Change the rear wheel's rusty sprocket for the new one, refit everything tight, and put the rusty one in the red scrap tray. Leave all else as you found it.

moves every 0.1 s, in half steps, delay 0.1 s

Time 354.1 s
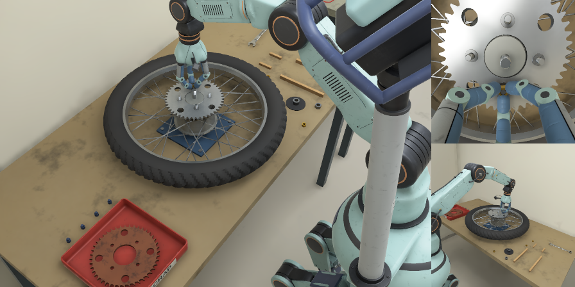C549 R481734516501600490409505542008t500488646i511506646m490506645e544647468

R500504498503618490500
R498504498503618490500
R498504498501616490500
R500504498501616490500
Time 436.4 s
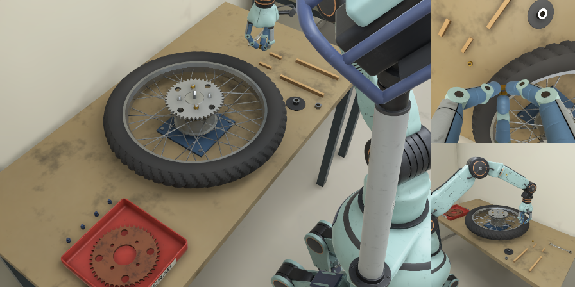C549 R532726550500600501459501409010t500487646i511506646m489506646e568636477

R425500417500448500500
R425502417500448500500
R425502417498446500500
R429504419498448500500
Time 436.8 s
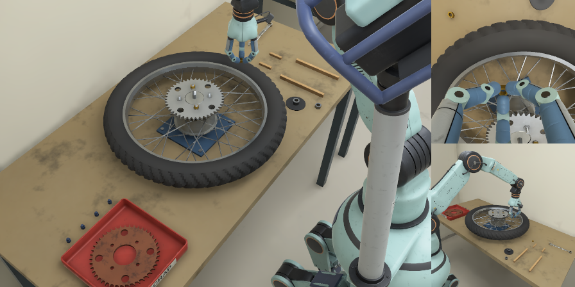C549 R516725532500600501498501400010t500487646i511506646m489506646e564631467

R432504424498448500500
R437502432500450500500
R446502439500452500500
R455502447498458500500
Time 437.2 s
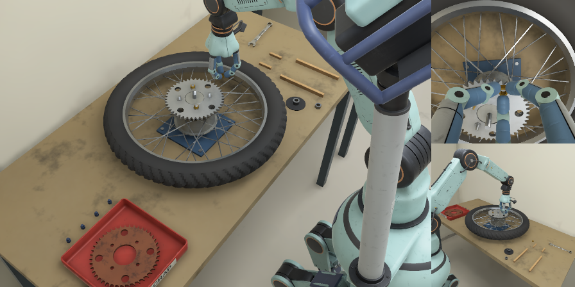C549 R502726515500600501537501407010t500487646i511506646m489506646e559629460

R462502459498466500500
R472504469498478500500
R481506480500490502500
R491504489
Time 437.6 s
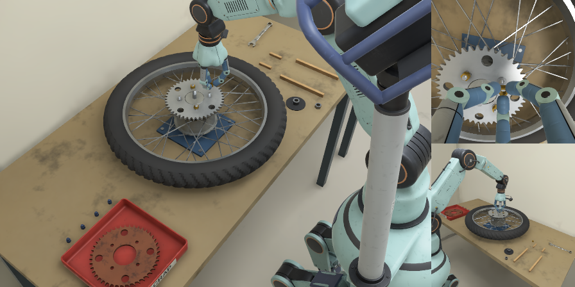C549 R494727507500600500556500417010t500487646i511506646m489506646e556629457

hold
hold
hold
hold
R500514502
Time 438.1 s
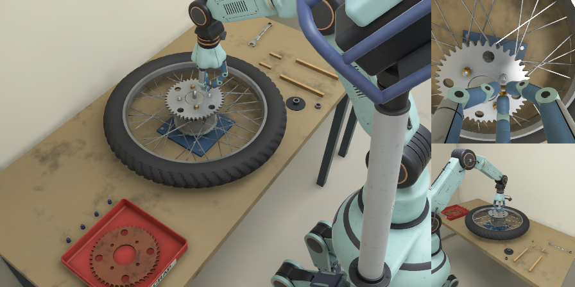C549 R493727506500600500556501417010t500487646i511506646m489506646e556629456

R498524502
R498522502
R500516500
R502510500
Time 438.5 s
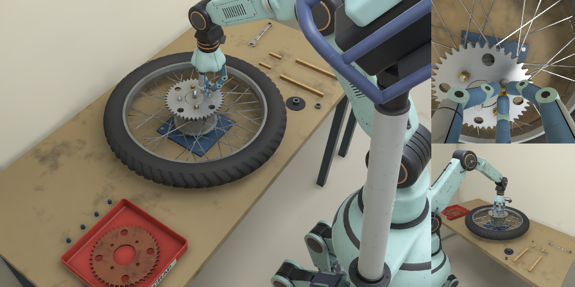C549 R493731506500600500556500417010t500487646i511506646m489506646e555630457

R500508500
R500506500
R500506500
hold
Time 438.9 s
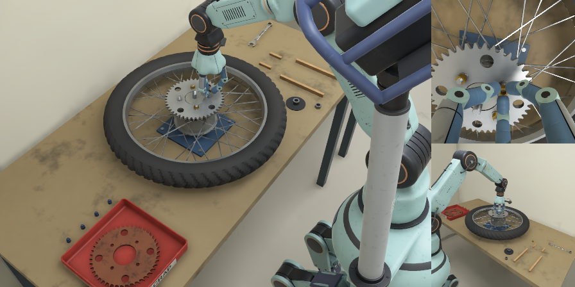C549 R493733506500600500556500417010t500487646i511506646m489506646e554631458

hold
hold
R500504500499500504500
R502508500497500510500
R502508502498500512500
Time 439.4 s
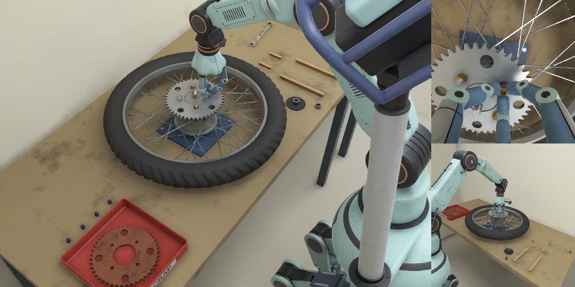C549 R493733506498600500556501417010t500487646i511506646m489506646e554631458

R502506502499500510500
hold
R500504500499500504500
hold
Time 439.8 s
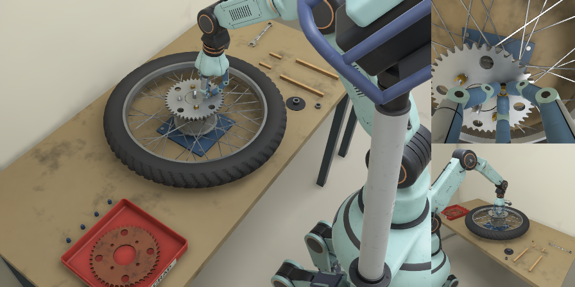C549 R494734506491600499556504417010t500488646i511506646m488507646e556629458

R500504500
hold
hold
R500502500496544499500t500504499i496497499m505498498
R500502500492590499500t500506498i493495497m509496496
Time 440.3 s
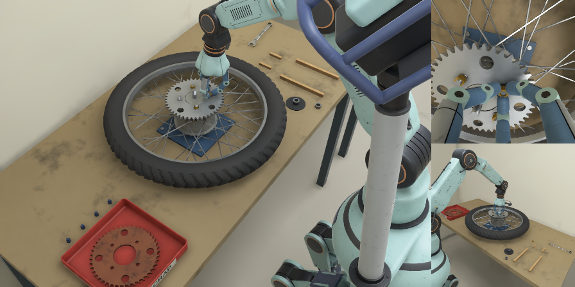C549 R494735506490599498556504417010t500488646i511506646m488507646e557629458

R500504500490608499500t500507497i492495496
R500504500490610499500m508494496
R500504500490610497500
R498502498488610498500i491496495
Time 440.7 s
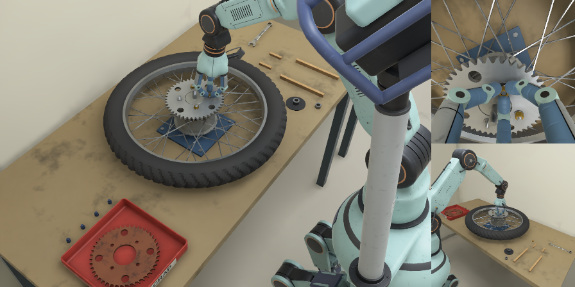C549 R494735507490599499486498401009t500489646i511505646m490508646e557629458

R498502498488610500500
R500502500490610499500
R500502500490610499500
R498504500490608499500
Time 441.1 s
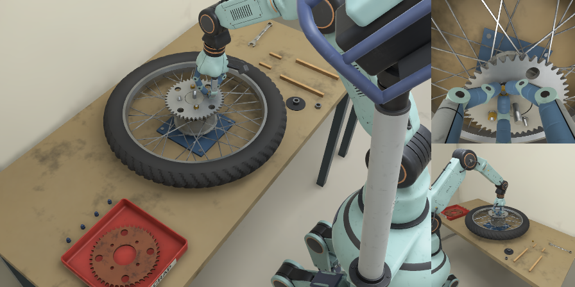C549 R494735506490600499418491444009t500488646i512505646m490507646e557629458

R498502500490608499500i491497496
R498502500490606499500
R498502500490608499500
R498502500490608499500
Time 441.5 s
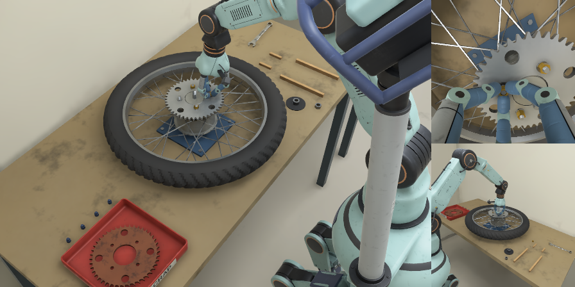C549 R494735506491600499403491522009t500488646i512505646m490507646e557629458

R498502500490608499500
R498504500490608499500i490498495m506494496
R498504500490608499500
R498502500490608499500
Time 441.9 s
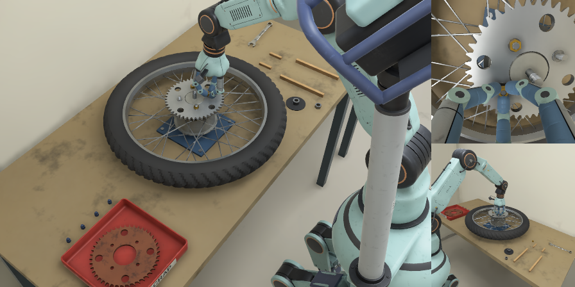C549 R494735506491600499450497586008t500488646i511506646m490507646e557629458

R498502500490610499500
R500502500490608501500
R500502500490606501500
R500502500490606499500
